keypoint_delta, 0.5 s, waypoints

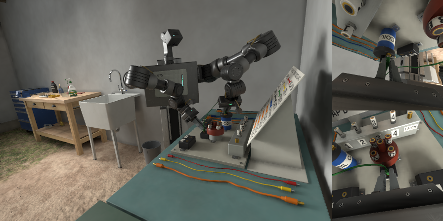R 169 365 920, 61 70 -37, -52 0 -85, 10. L 318 294 977, 2 70 71, -100 0 2, 10. Base. Camera 1237, -2 26 97, 100 9 0

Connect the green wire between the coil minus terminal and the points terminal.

R501511499493503493504503510 L501510500509501499488502500
